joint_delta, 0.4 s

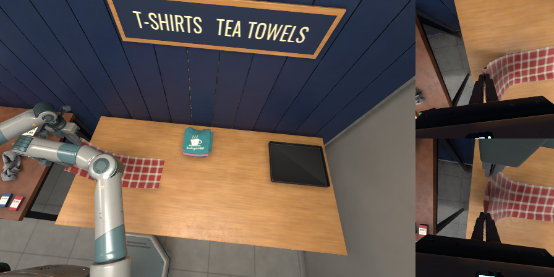R joints 98 -13 -88 74 -87 92 -93, 552 220 1010, 7 -1 -100, 0 -100 1, 7. L joints 99 34 -94 82 -79 94 49, 675 222 1009, -7 -2 -100, 1 -100 2, 7. Torso joints 682. Base. Camera 278 -496 1970, 47 2 -88, 10 -99 4

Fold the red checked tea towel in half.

R564497550464547552478499 L569480508460544563490499 B500500500
